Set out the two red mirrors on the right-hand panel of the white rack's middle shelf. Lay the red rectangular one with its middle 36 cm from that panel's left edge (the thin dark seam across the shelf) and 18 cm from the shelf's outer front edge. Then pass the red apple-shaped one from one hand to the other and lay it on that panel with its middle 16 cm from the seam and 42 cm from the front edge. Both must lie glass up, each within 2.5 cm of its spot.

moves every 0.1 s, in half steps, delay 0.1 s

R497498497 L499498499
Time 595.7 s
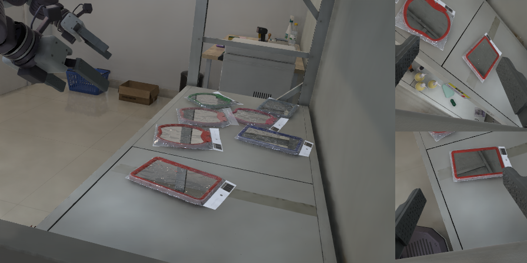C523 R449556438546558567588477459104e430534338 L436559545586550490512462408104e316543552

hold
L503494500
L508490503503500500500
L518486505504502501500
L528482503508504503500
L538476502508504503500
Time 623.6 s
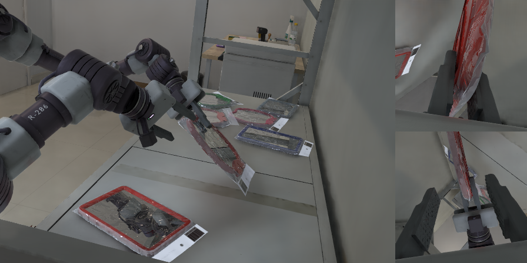C523 R502577452564549559438579500060e433567359 L518590478562550439561421498015e425582542

hold
hold
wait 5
R496498499 L496496499
hold
hold
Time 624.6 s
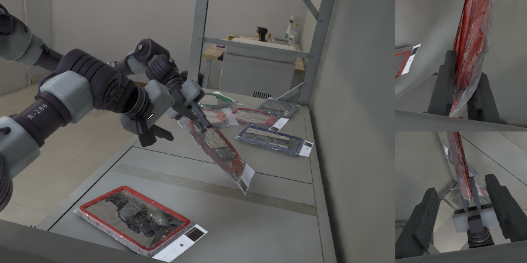C523 R502577452564549559438579500060e433567359 L518590477562549439561421499015e425582542

hold
R508506509500500500495
R522516523500500500486
R536530537
R545536546501500499487
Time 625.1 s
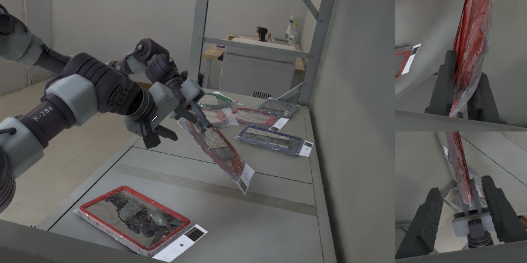C523 R505579455564550559438579500047e433567360 L518590477562549439561421499015e425582542

R545536543
R539530537501500499493
R531522529
R521516522
R510508510500502500500
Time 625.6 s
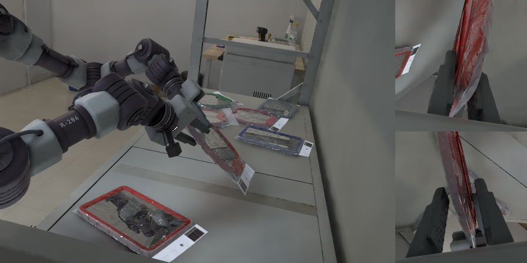C523 R514587464563549560439579500034e435569371 L518590478562549439561421499015e425582542

hold
R499498499
R497498497500500500466
hold
hold
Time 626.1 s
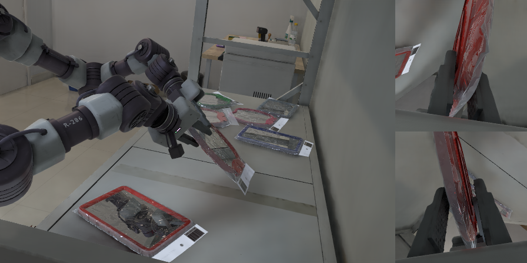C523 R516588466564549559438579501029e435569373 L518590477562549439561421499015e425582542

hold
hold
L497496500500500500500
hold
hold
L499498499500500500521
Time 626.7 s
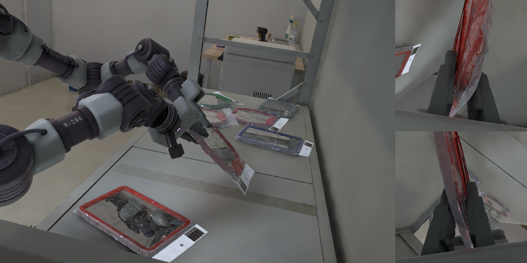C523 R516588466564549559438579501015e435569373 L518590478562549439562421499015e425582542

hold
hold
hold
hold
R497496500
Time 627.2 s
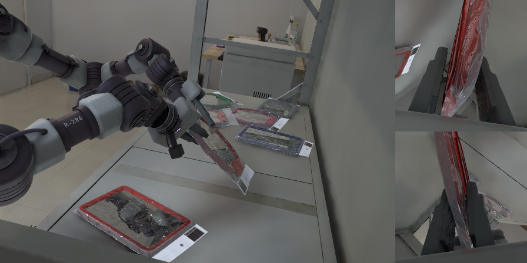C523 R516589466564550559438579501015e435569373 L518590478562549439562421499034e425582542

L494496500500500500532
L484488510
R500498497500500497500 L471478522500500500540
R516506499494502494500 L457466539500500500540
R537518498487504490500 L448458547500500500540
R559530501480506483500 L443454553500500500538e454462556
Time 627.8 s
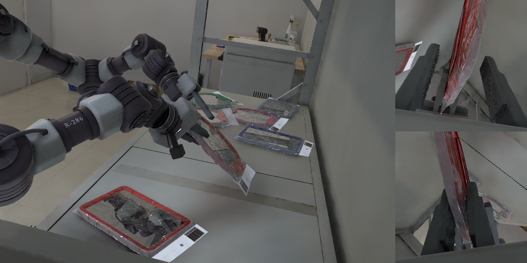C523 R516589466564549559439579500015e435569374 L515587480562549439562421499054e422580546

R576538498475508480500 L443454553500500500537e451458556
R582542496472510477500 L450460546e453454552
R584540494472510477500 L461466535e460456542
R571534495476508478500 L476480518e473470526
R554522495482506484500
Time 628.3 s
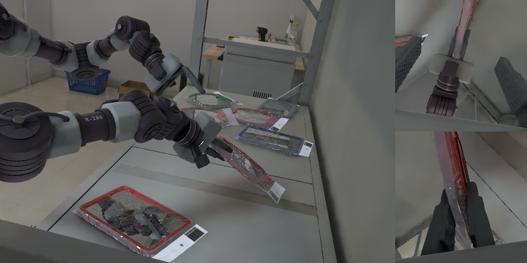C523 R535599466575549544451586486015e437564387 L502577493562549439562421499103e410570559

R528510495489504489500
hold
hold
hold
hold
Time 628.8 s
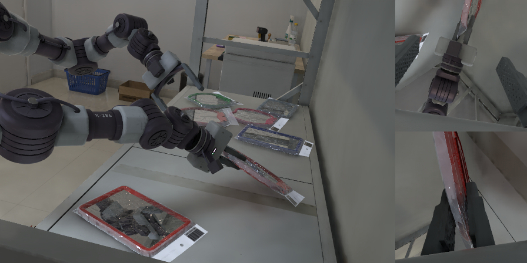C523 R543602465580547537458588480015e437562396 L501576494562550439562421499104e409568560

hold
hold
L497498500
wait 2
R496504499 L496498499
R496512499
R496522499
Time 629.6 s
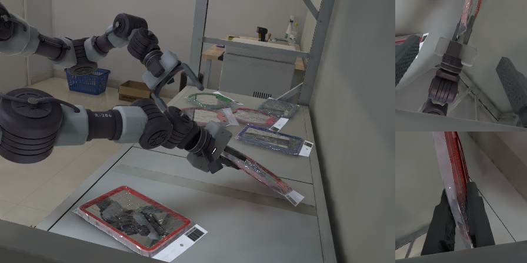C523 R543603465580547538458588480015e437562396 L501576494562549439562421499104e409568560

R497524497
R494524497
R494518497500500500513
R493514496
hold
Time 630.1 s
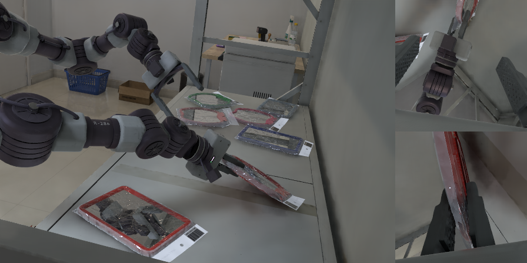C523 R543607466580546538459589480015e435565398 L501576494562549439562421499104e409568560

hold
R494498497500500500532
R492510494499500504500
R486528491496500510500
R478546488493500515500
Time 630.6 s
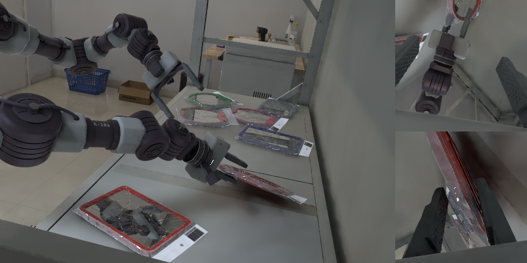C523 R542610465580548538457588479041e435565399 L501576494562549439562421499104e409568560

R468554487490500521500
R456542481490500524500
R447520477488500525500
R441508468488500525500
R441498471488500522500
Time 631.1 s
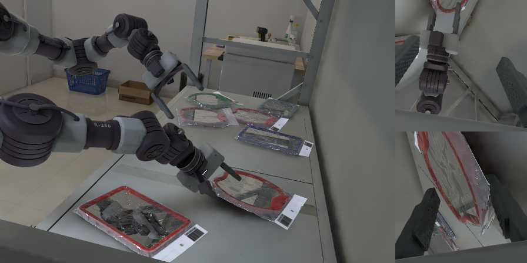C523 R535621462570563533443578473060e436565398 L501576495562549439562421499104e409568560

R452470477493500515500
R462438484497500506518
R462418481503500494500
R455414477506500486532e503500422
R448412472510500482500
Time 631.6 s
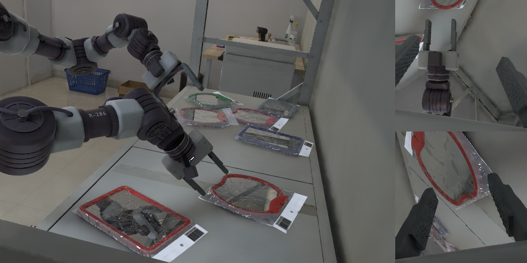C523 R525614457564571530436570470066e438563386 L501576495562549439562421499104e409568560

R447412474509500480525
R454426478509500483500
R465444484507500487500
R480468491504500493500
hold
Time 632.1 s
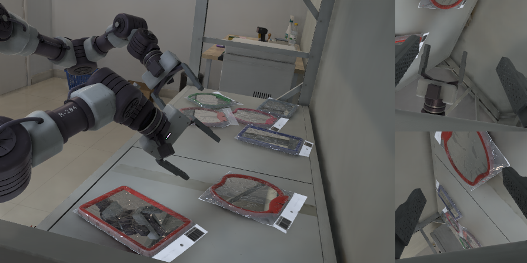C523 R514594452574558534447581475104e436565369 L501576494562549439562421499104e409568560

hold
hold
R496496499
hold
hold
hold
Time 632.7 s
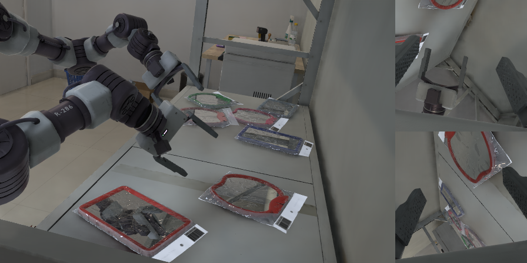C523 R513592451574557535448582476104e436565368 L501576494562549439562421499104e409568560

hold
hold
hold
hold
hold
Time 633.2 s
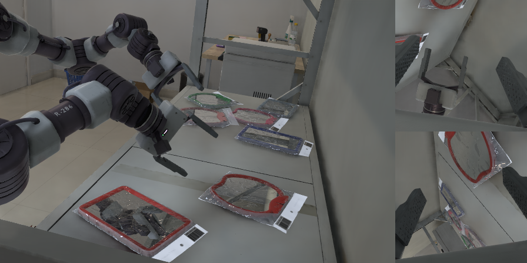C523 R513592451574557535448582476104e436565368 L501576494562549439562421499104e409568560

hold
hold
hold
hold
hold
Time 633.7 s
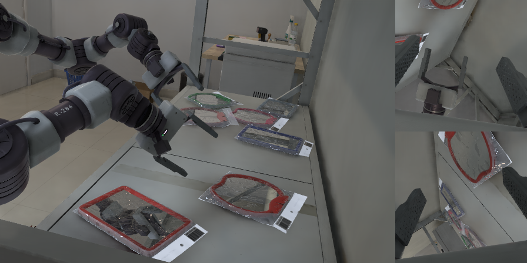C523 R513592451574557535448582476104e436565368 L501576494562549439562421499104e409568560

done
